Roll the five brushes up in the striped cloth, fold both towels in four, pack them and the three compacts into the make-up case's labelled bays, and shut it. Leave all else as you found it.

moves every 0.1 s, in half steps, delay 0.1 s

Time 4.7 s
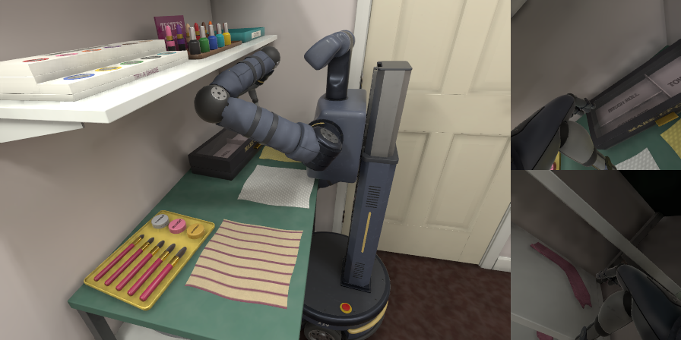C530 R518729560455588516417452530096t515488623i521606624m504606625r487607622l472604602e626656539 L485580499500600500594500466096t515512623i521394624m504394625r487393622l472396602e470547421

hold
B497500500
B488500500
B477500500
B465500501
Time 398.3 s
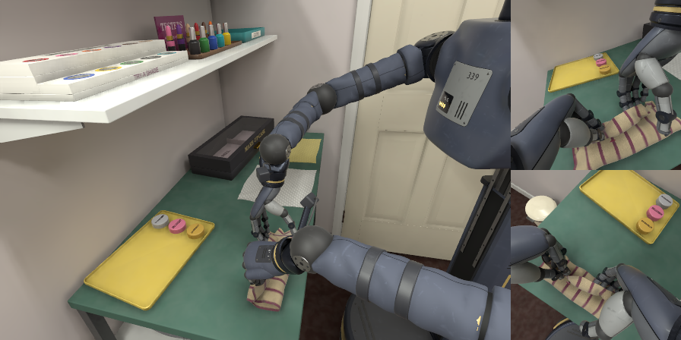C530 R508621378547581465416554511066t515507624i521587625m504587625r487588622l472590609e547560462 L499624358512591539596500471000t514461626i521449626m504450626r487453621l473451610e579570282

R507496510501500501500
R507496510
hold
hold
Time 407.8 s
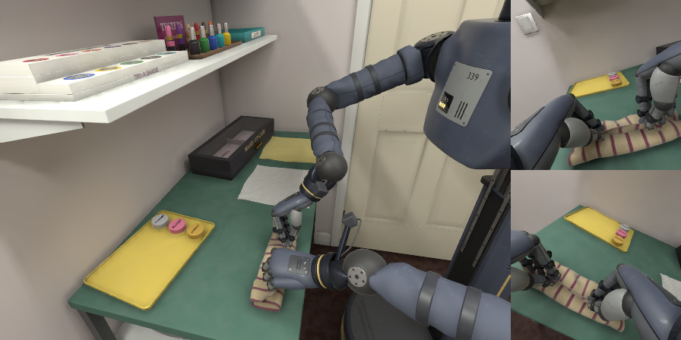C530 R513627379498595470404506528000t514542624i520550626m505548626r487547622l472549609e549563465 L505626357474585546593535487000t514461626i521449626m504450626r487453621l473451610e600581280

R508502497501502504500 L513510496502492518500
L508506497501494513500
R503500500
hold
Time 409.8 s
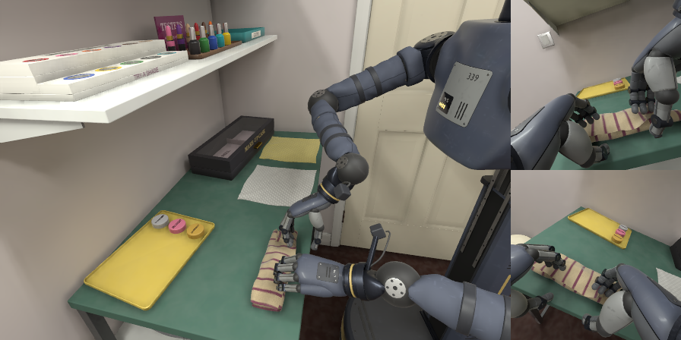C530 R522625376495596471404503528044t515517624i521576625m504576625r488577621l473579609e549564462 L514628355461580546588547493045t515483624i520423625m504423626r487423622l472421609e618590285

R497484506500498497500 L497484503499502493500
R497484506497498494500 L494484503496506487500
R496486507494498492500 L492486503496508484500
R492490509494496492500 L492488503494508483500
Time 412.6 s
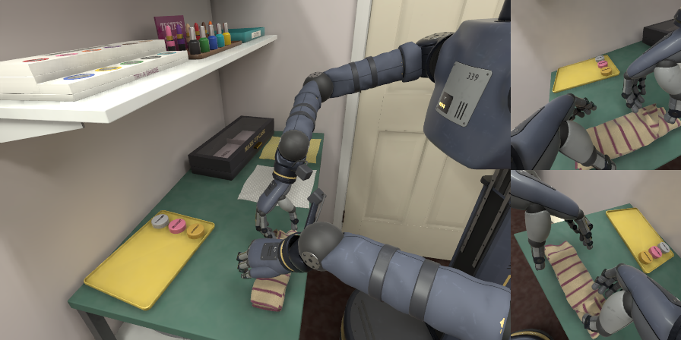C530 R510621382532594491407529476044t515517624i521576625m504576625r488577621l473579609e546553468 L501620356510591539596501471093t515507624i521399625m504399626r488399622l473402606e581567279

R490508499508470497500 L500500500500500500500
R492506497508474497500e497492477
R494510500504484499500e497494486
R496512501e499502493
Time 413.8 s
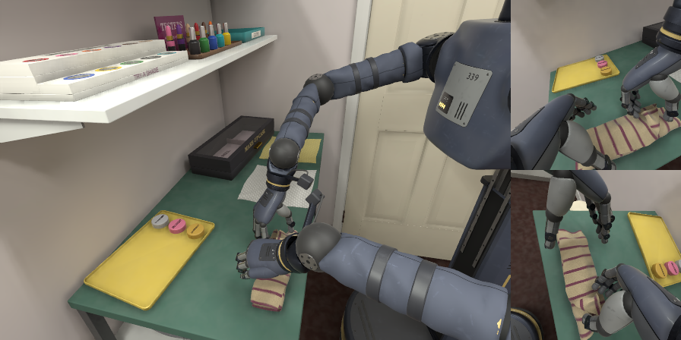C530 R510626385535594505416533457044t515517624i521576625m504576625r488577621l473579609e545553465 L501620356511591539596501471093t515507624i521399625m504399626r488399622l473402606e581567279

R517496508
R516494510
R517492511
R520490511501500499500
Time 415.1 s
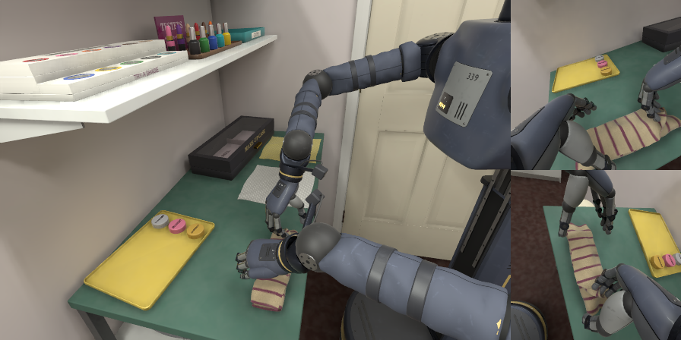C530 R519623390535593506416534457044t515517624i521576625m504576625r488577621l473579609e546552474 L501621356511591539596501471093t515507624i521399625m504399626r488399622l473402606e581567279

R524500515
R523502514
R521502513
R521502513e503494514
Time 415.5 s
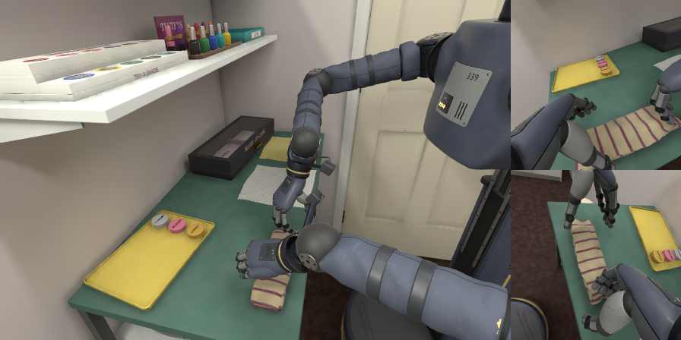C530 R523623393535594506416534457044t515517624i521576625m504576625r488577621l473579609e547552477 L501620356511591539596501471093t515507624i521399625m504399626r488399622l473402606e581567279

R521504513
R523504511
R523506511
R516504507
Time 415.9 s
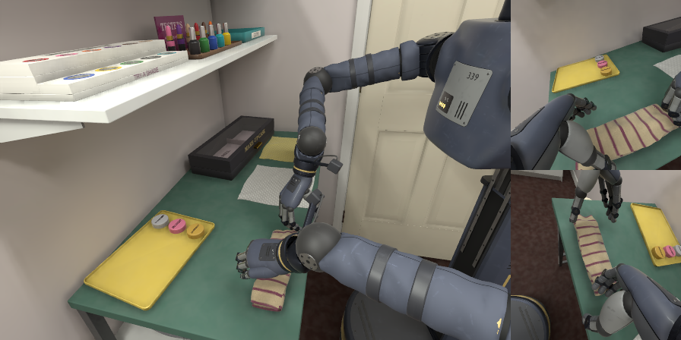C530 R528624396535594505416534457044t515517624i521576625m504576625r488577621l473579609e548551481 L501620356511591539596501471093t515507624i521399625m504399626r488399622l473402606e581567280

hold
hold
hold
R496488499497506503500t500492500i500509500m500508500r500508500l500509500
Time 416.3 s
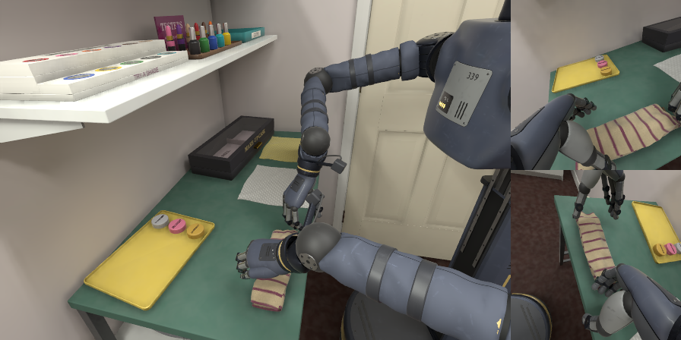C530 R530625396535593506416534457044t515517624i521576625m504576625r488577621l473579609e549552482 L501620356511591539596501471093t515507624i521399625m504399626r488399622l473402606e581567280

R492478497496514504500t500483500i500517500m500517500r500516500l500515499
R487470496493520507500t500477500i500524500m500521500r500518500l499520496
R486472494492526509500t500482500i500517500m500518500r500514500
R483480494490528510500r500510500l500507497
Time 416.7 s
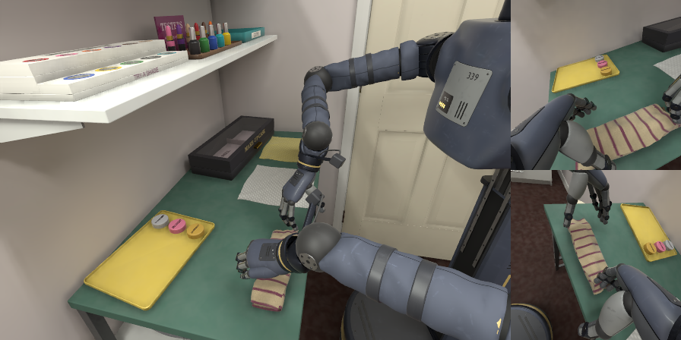C530 R528620395531595498411529465082t515499625i521597625m504594625r488594622l472596607e549551483 L501620356511591539596501471093t515507624i521399625m504399626r488399622l473402606e581567280

R483492492490528510500r500506500
R483498492492528511500
R483498489492528511500e500510492
R482498487492526511500
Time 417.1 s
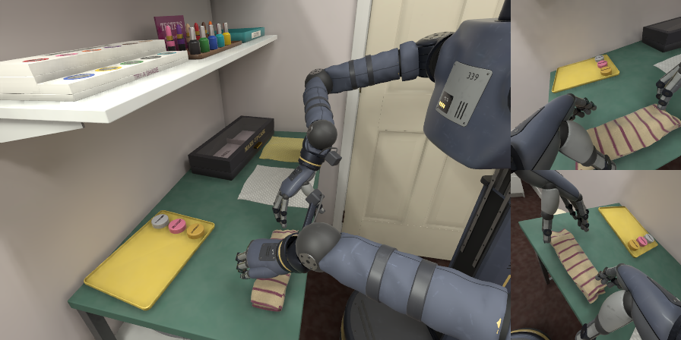C530 R523618393522596486403520484093t515493625i521601625m504601625r488601622l472600604e550553484 L501620356511591539596501471093t515507624i521399625m504399626r488399622l473402606e581567280

R480500489493526513500
R480500489493528513500
R480500489494528511500
R479504487496528513500
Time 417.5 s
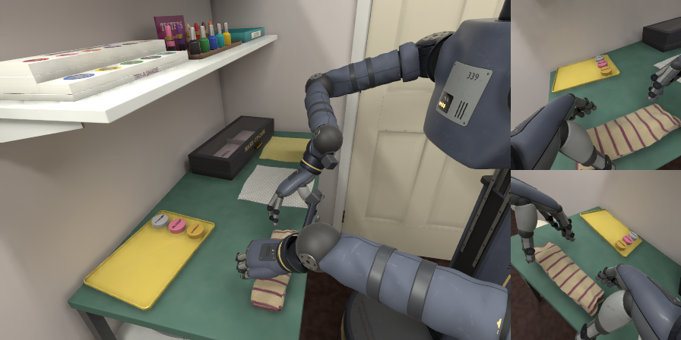C530 R519618390510597477401511503093t515493625i521601625m504601625r488601622l472601604e550556481 L501620356511591539596501471093t515507624i521399625m504399626r488399622l473402606e581567280

R479508485496528513500
R479510485497526511500e497516466
R482510487497522508500e497512469
R487508490499516507500
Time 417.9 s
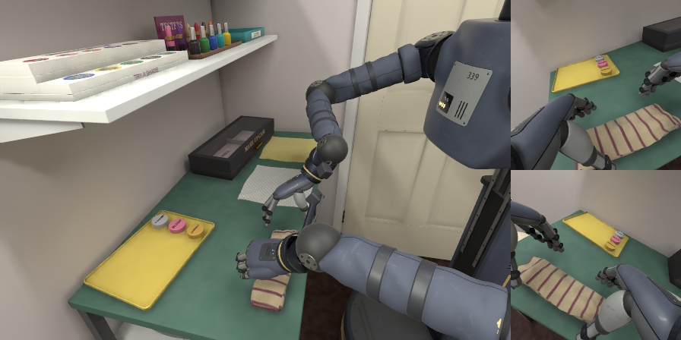C530 R513620387496596474403502524093t515493625i521601625m504601625r488601622l472601604e549561473 L501620356511591539596501471093t515507624i521399625m504399626r488399622l473402606e580567280

R491506494499512507500
R494502497
hold
hold
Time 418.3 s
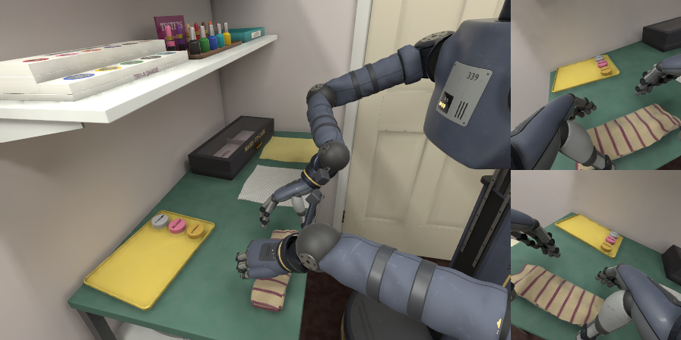C530 R511621386491596474404499529093t515493625i521601625m504601625r488601622l472601604e549562471 L501620356511591539596501471093t515507624i521399625m504399626r488399622l473402606e580567280

hold
R500504500t500504500i500494500m500495500r500495500l500497502 L500504500497500500500t500495500i500505500m500504500r500504500l499502501
R500508500501502501500 L500508500494500503500
R500514500i500495500m500495500r500495500 L501512501492498506500m500504500r500504500
R500516500501500501500t500503500i500498500m500496500r500497500l500498501 L503516503489498506500t500497500i500503500m500504500r500504500
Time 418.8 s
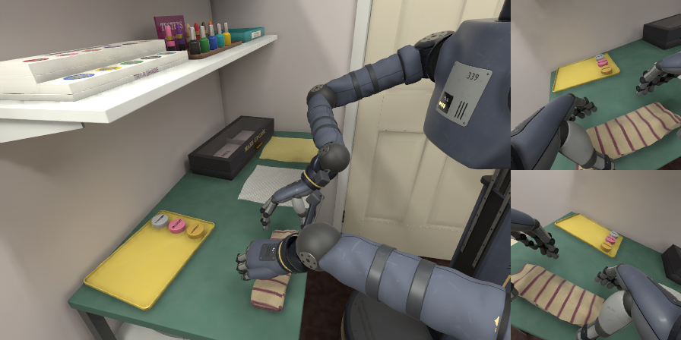C530 R511622386491596474405499530084t515497625i521595625m504597625r488597622l472598606e550563470 L501622356509593536596502471084t515502625i521404626m504403626r488402622l472406607e581568280

R499516501501500501500i500498500m500499500l500498501 L504518504490498504500t500496501m500501500
R497516500503500503500t500509501i500494501m500498500 L501516504493500504500t500498500m500502500
R497518500t500501500i500498500 L501518501493500504500t500494500i500502500
R500520500t500507501i500496501m500497500 L500520500493500504500t500488501i500506501m500503500
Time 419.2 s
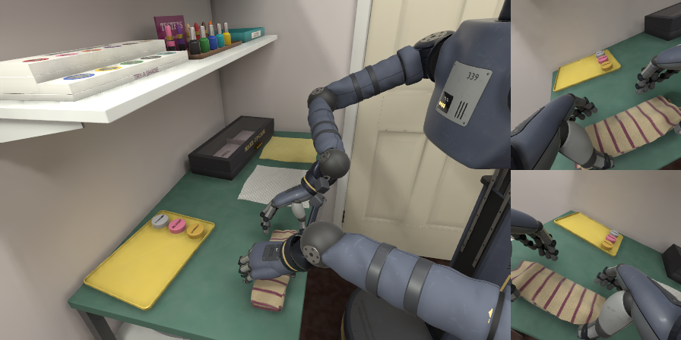C530 R511625386490596476405497530076t515502625i521591626m504595625r488595622l472596607e550565469 L501625356506595530596503472079t515499625i521406626m504405626r488405622l472406607e580569281

R500522500501502499500t500497499i500503499m500499500 L501520501t500499500i500501500m500501500
R500520500e500504492 L501520501t500505500i500498500
R500520500m500501500 L501522501t500508499
R500520500 L500522500
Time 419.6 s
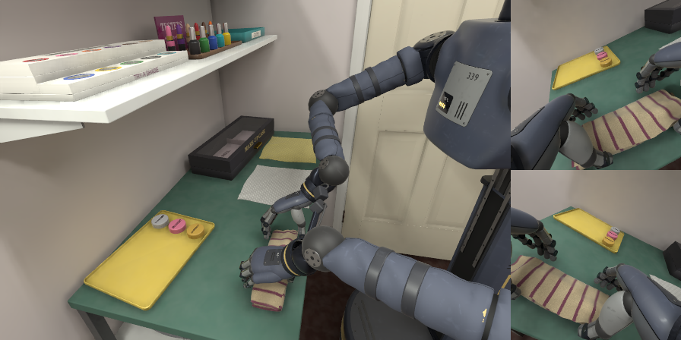C530 R511630386490597477405497530077t515501625i521593625m504593625r488595622l472596607e551566468 L501630356505596528596503472076t515497625i521407626m504406626r488405622l472406607e581571282

R501520501 L500520500
R500518500 L500518500499498501500
R500514500 L500514500
R500510500 L500510500
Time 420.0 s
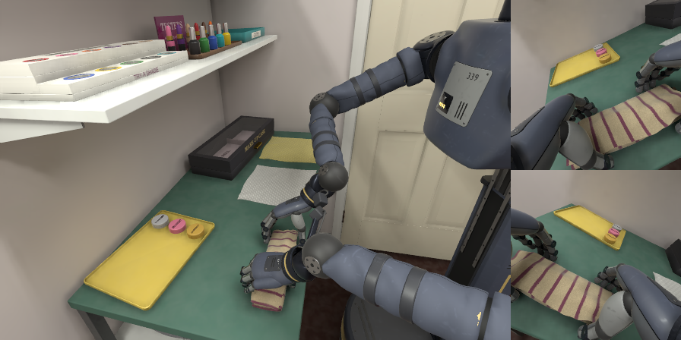C530 R511634386490597477405497530079t515500624i521594625m504594625r488595622l472596607e552569467 L501634356504596527596504472079t515500625i521406626m504406626r488405622l472406607e581574283

hold
R500502500
hold
hold
R500500494496500504500t500505500i500494500m500496500r500496500l500497501 Lt500497500i500502500m500504500r500503500l500505502
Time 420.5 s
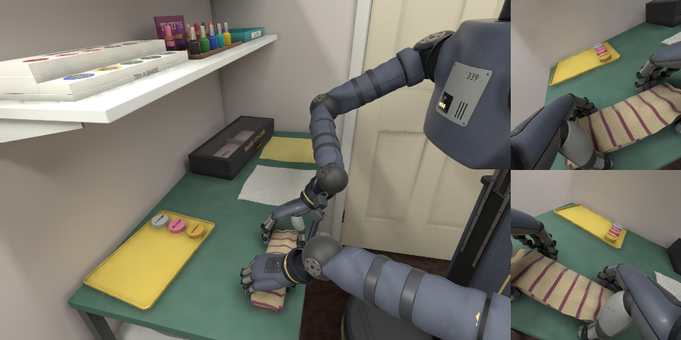C530 R511635386490597477405497530079t515500624i521594625m504594625r488595622l472596607e552569467 L501635356504596527596504472079t515500625i521406626m504406626r488405622l472406607e581574283

R501500487492500506500t500512500i500486500m500488500r500488500l500489502 L500500497503500500500t500489500i500510500m500512500r500511500l500512502
R500500486490500504500t500512500i500486500m500488500r500488500l500490502 Lt500489500r500511500l500512501
R499500487490500504500t500512500i500488500m500488500r500488500l500492501 L503500497504500501500t500489500i500510500m500512500r500511500l500511500
R499502493490502507500t500509500i500495500m500495500r500494500l500494500 L504500499504500501500t500490500i500510500m500511500r500512500l500503499
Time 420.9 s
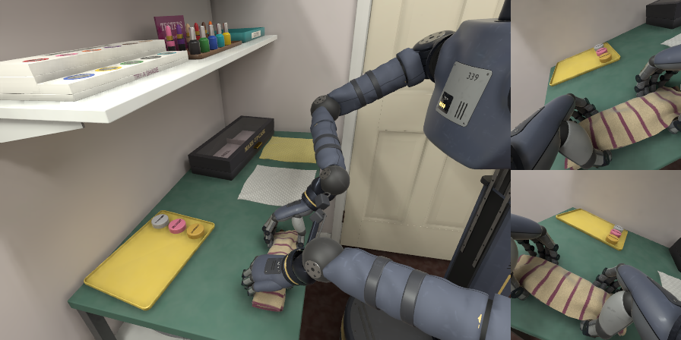C530 R510635383487595471405496531057t515510624i521581625m504583625r488585622l472586609e552570467 L501635356504596529596504472060t515491625i521415626m504417626r488414622l472418609e581574283

R503502497492502509500t500503500i500496500m500495500r500495500l500494500 L504500499504498501500t500495500i500511500m500506500r500511500l500505500
R506502500496502510500i500499500m500499500r500492500l500493500e501504501 L506500497504498504500t500503499i500505499m500503499r500505500
R508500500500504511500t501506499i500495500m500496499r500491500l500493500 L507500496506498506500t500500499i500503499m500502499r499507500l500506500
R511498497503506511500t501513498i500492499m500495499r500491500 L508500497506496508500t500493499i500504499m500504499r500506500l500505500
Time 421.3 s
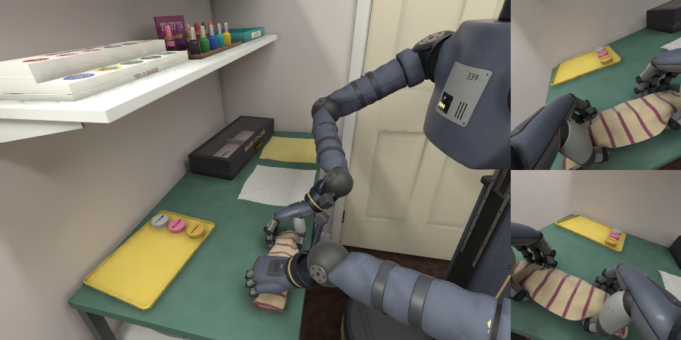C530 R510635383479592468406490532049t515514624i521577625m504579626r488579622l472578609e553572468 L502635356501595532596508474049t515488624i521425625m504423626r488424622l472424609e583574282

R511498497504506513500t501514498i500492499m500495499 L508498497506496508500t501485499i500507499m500506499l500504500
R511496497504506516500t500512498i500493499m500495499r500495500l500496500 L510498496506496508500t501485498i500507499m500506499
R510496499504506516500t500506500i500496500m500496500r500498499l500496500 L510498496507496510500t501488498i500507499m500506499r500504500l500503500
R506500500503506511500t500503500i500498500r500498499l500495500 L510500496507496513500i500506499m500506499l500504500
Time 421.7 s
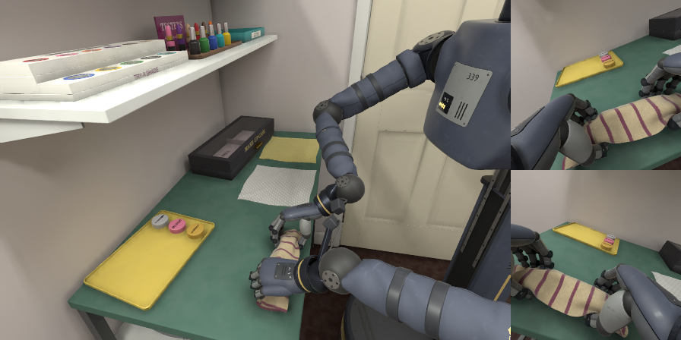C530 R513634382469591471409480536032t516524623i521569624m504574624r488574622l472572609e554574465 L504634355494593536596515477035t516478623i521429625m504426625r488430622l472428609e588575280

R503502500501504507500t500500501 L510502496507494513500t500497500i500503500m500505500r500504500
Rm500497500r500499500l500497500 L508502497507494513500l500503500
Rt500499500i500500501 L507502496506496511500m500506499r500502500
Rl500498500 Lt500499500m500506499r500502500l500502500
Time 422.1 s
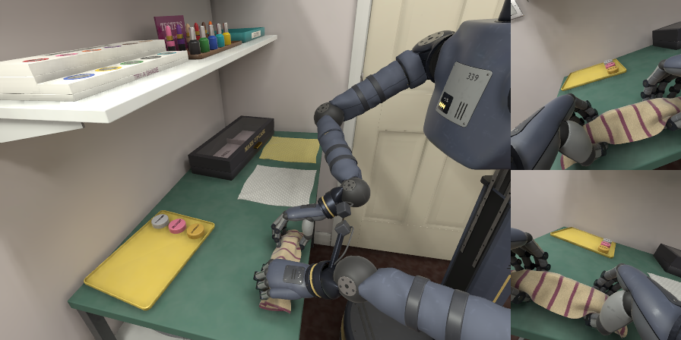C530 R513633382464589473411475538033t515522624i521568624m504572625r488575622l472568609e555575463 L505634354483590541595526481033t516477624i521431625m504427626r488434622l472433609e596578279

Rr500499500 L501502499501498501500t500499500
Rt500501500 L500502500500498500500t499500500r500502500
hold
Rt500501500 Lt499500500i500500501
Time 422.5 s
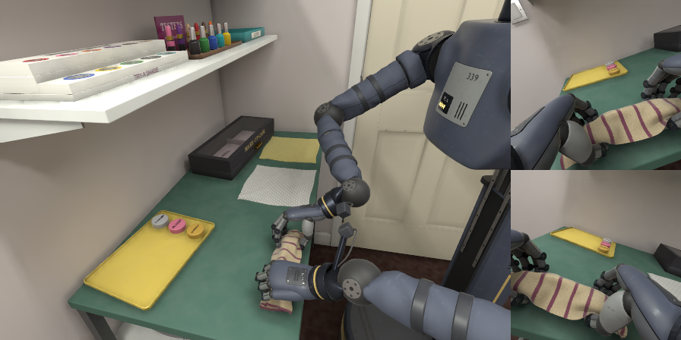C530 R513633382464589473411475538034t515521624i521568625m504572625r488575622l472567609e555575463 L505634354482589541595527482034t515479624i521432625m504428626r488436622l472434609e596579279

Rt500501500i500501500 Lm500504499
Ll500501500
Lm500504499
Rt500501500
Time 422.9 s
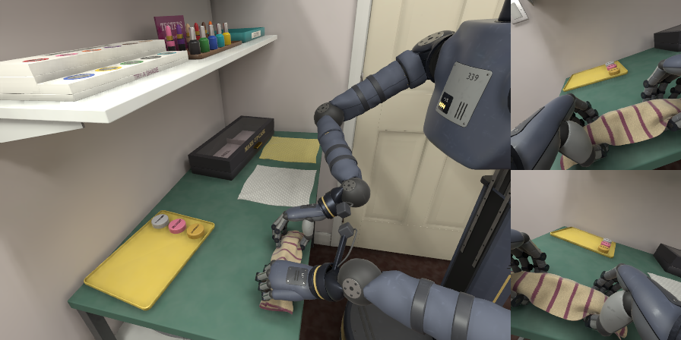C530 R513634382464589473411475538035t515520624i521569625m504572625r488575622l472567609e555575463 L505634354482589541595527482035t515480624i521432626m504428626r488437622l472435609e596579279

hold
Lt500499500
hold
hold
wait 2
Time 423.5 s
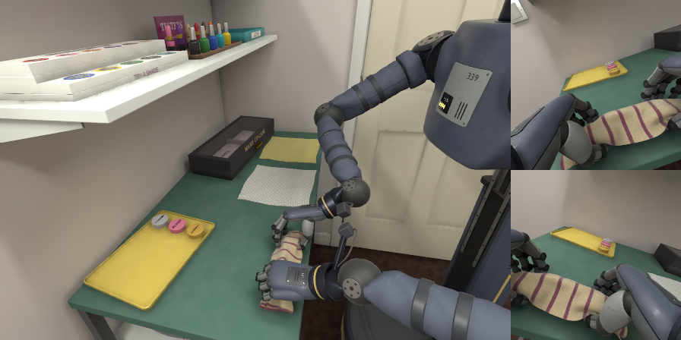C530 R513634382464589473411475538035t515520624i521569625m504572625r488575622l472567609e555575463 L505634354482589541595527482035t515480624i521432626m504429626r488437622l472435609e596579279

hold
hold
hold
hold
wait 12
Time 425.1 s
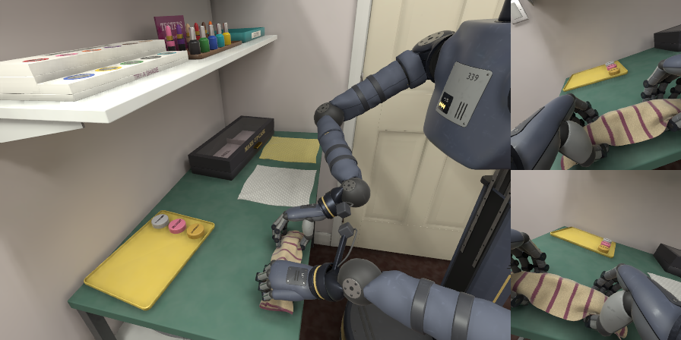C530 R513634382464589473411475538035t515520624i521569625m504572625r488575622l472567609e555575463 L505634354482589541595527482035t515480624i521432626m504429626r488437622l472435609e596579279

hold
hold
hold
hold
hold
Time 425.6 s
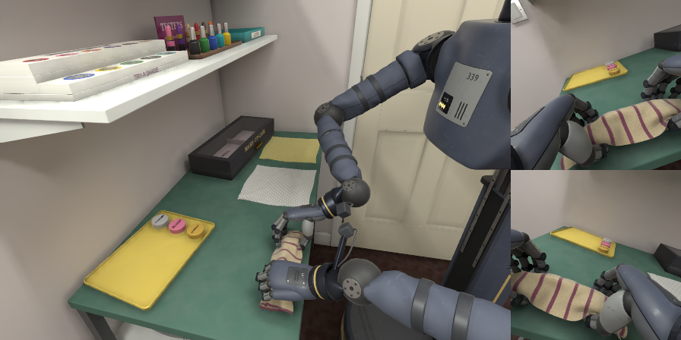C530 R513634382464589473411475538035t515520624i521569625m504572625r488575622l472567609e555575463 L505634354482589541595527482035t515480624i521432626m504429626r488437622l472435609e596579279

hold
hold
hold
hold
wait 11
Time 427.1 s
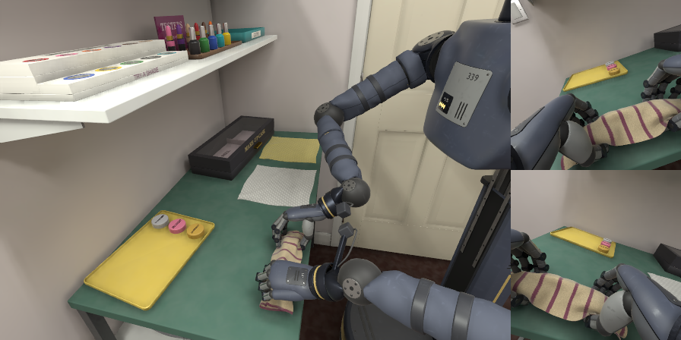C530 R513634382464589473411475538035t515520624i521569625m504572625r488575622l472567609e555575463 L505634354482589541595527482035t515480624i521432626m504429626r488437622l472435609e596579279

hold
hold
hold
hold
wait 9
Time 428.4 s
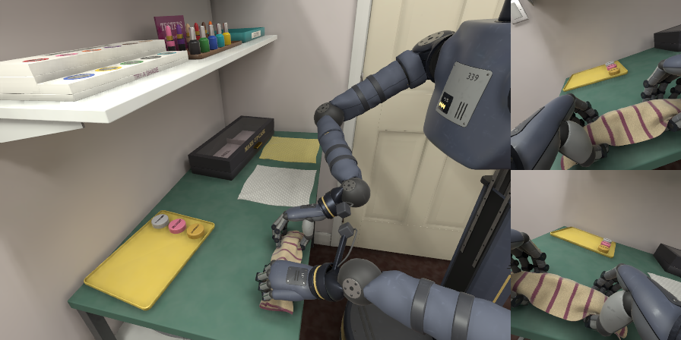C530 R513634382464589473411475538036t515520624i521569625m504572625r488575622l472567609e555575463 L505634354482589541595527482035t515481624i521432626m504429626r488437622l472435609e596579279

hold
hold
hold
hold
hold
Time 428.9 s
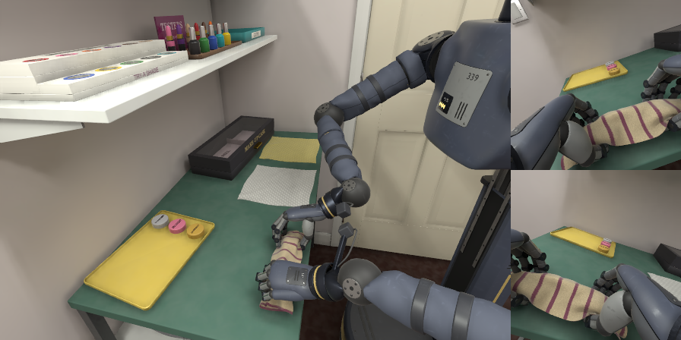C530 R513634382464589473411475538036t515520624i521569625m504572625r488575622l472567609e555575463 L505634354482589541595527482035t515481624i521432626m504429626r488437622l472435609e596579279

L501500499497512494500
L504500496494522489500t500502501i500496500m500499500r499494500l500494501
R500502500 L503500492494516489500t500507501i500489500m500491500r500486500l500486501
L506500494t500510500i500485500m500490500r500480500l500483500
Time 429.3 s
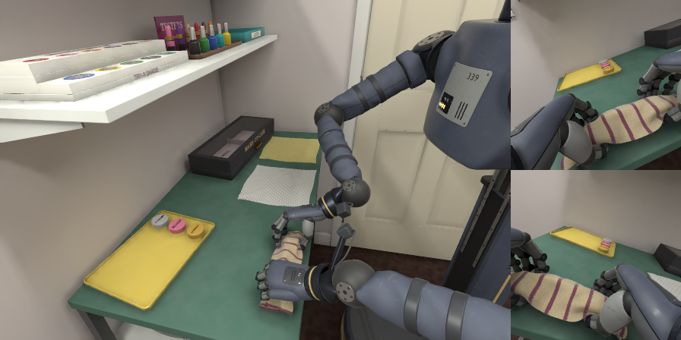C530 R513634382464589473411475538036t515519624i521569625m504572625r488575622l472567609e555576463 L506634353491591540594521472041t515483625i521428626m504427626r487431622l472429610e590571277

L507500499499502496500m500489499l501487499
L508500500499500496500t500507499r500491499l501492499
L506500500499500496500t500505500l501495500
L504498499500500494500t500504500l500497500
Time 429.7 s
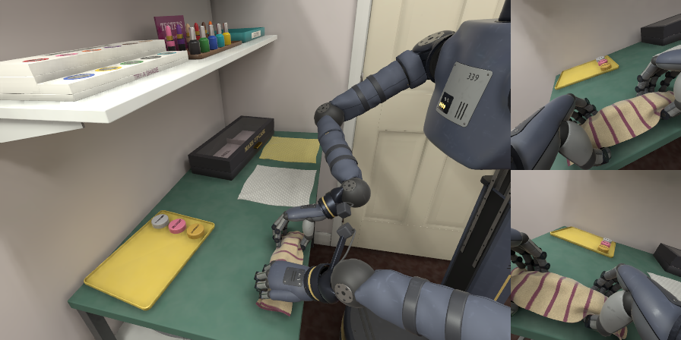C530 R513634382464589473411475538036t515519624i521569625m504572625r488575622l472567609e555576463 L507634353494592539594518472059t515490624i521416626m504416625r488416622l473415609e590570276

L501496499499500490500e484482499
L500494500496500484500t499500500
L497492500491500477500t500498500
L494490503491500472500
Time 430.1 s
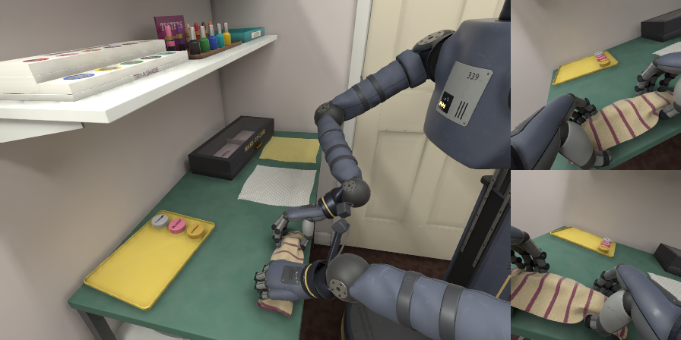C530 R513634382464589473411475538036t515519624i521569625m504572625r488575622l472567609e555575463 L508633353505593536596506471062t515492624i521416626m504415625r488415621l473413609e586566276

L493490501491500469500
L493490501490500468500
L494490503490500468500
L493490504490500468500
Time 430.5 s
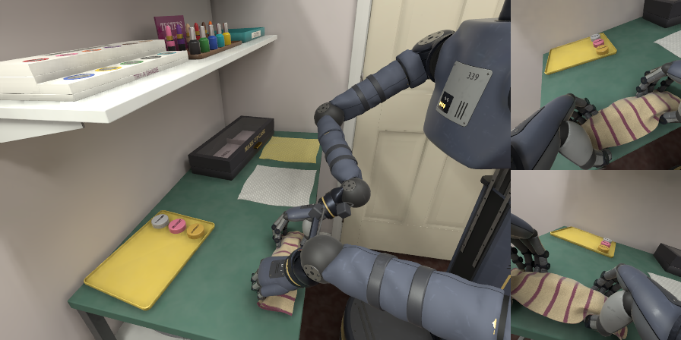C530 R513634382464589473411475538036t515519624i521569625m504572625r488575622l472567609e555575463 L508631353526592530594482472061t515491624i521416626m504415625r488415621l473413609e577565280

L492490503491500469500
L492490503491502469500
L490492504489502469500m500501501
L490494504490500470500
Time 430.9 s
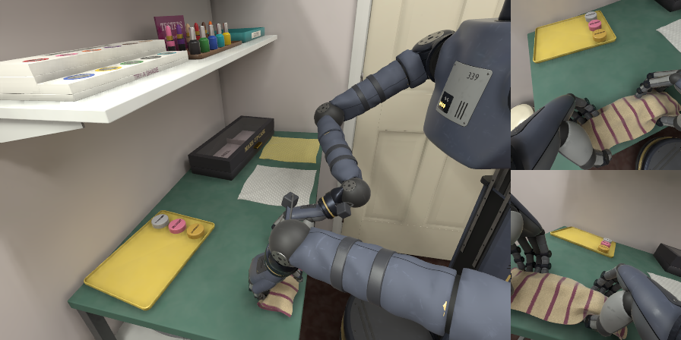C530 R513634382464589473411475538036t515519624i521569625m504572625r488575622l472567609e555575463 L507629353547585523587459474061t515491624i521416626m504415625r488415621l473413609e568565287

L494496503493500482500m500502500
hold
L501500499500500500500
hold
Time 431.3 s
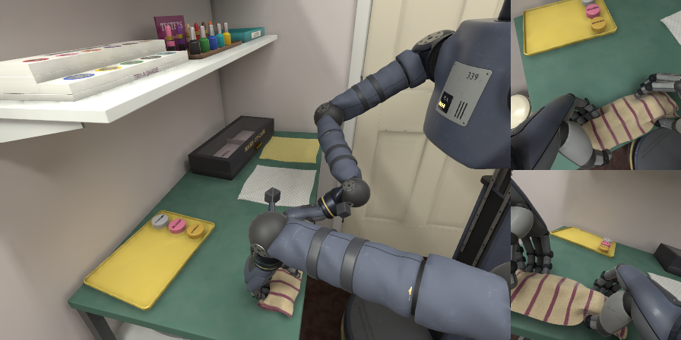C530 R513634382464589473411476538036t515519624i521569625m504572625r488575622l472567609e555575463 L506628353554581521583451475060t515491624i521416626m504416625r488415621l473413609e565564290

hold
hold
L500504500504500513500t500492500i500507500r500508500l500507500
L503508500507500527500t500488500i500511500r500512500l500511500
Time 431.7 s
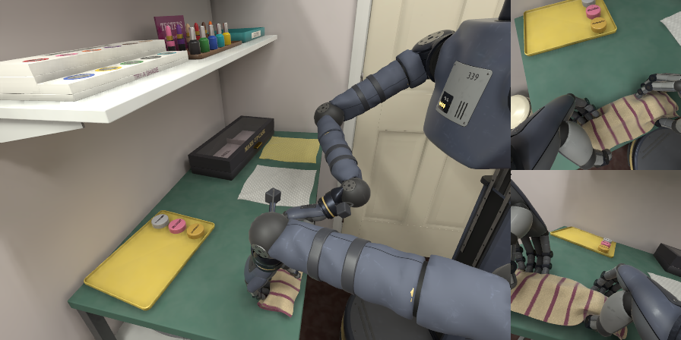C530 R513634382464589473411476538036t515519624i521569625m504572625r488575622l472567609e555575463 L506628353551583522585454474058t515490624i521417626m504416625r488417621l473415610e566565289

L506510497509500534500t500488500i500511500r500512500l500511500
L506508497510500535500t500490500r500505500l500504500
L503508500511500534500t500497500i500505500r500504500l500504500e541498467
L501508501510500532500t500498500m500499500l500503500
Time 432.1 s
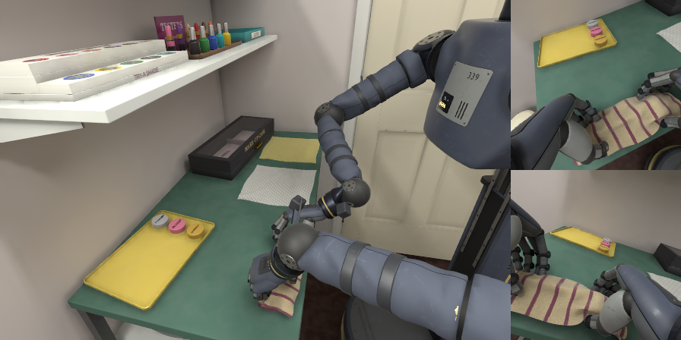C530 R513634382464589473411475538036t515519624i521569625m504572625r488575622l472567609e555575463 L506630353532591527593476472040t515478624i521428626m504417625r488427621l473425610e573565283

L500508500510500530500i500503499m500502500r500502500l500502500
L500508500510500527500t500494499i500505499m500504500l500501500
L500506500507498524500t501489498i499506499m500505500
L499504501506498520500i499506499r500501500l500501500
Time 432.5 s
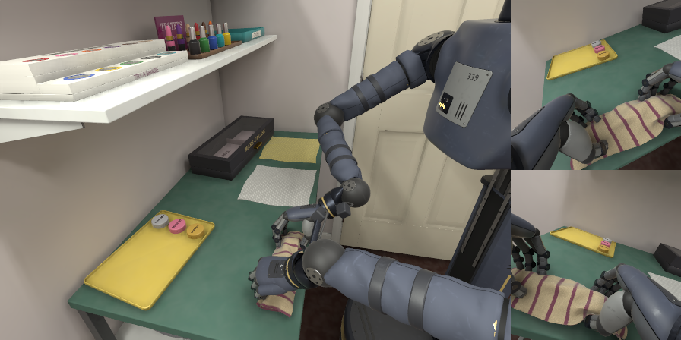C530 R513634382464589473411475538036t515519624i521569625m504572625r488574622l472567609e555576463 L505632353512593534596498471035t515475624i521432625m504419625r488430621l472427609e580566279

L499504501504500513500t500490498i500506499m500504500r500502500l500502500
L497504500503500506500i500507498m500503499r500503500l500503500
Lm500503499
L500506500500500500500t500496499i500505499r500502500l500502500
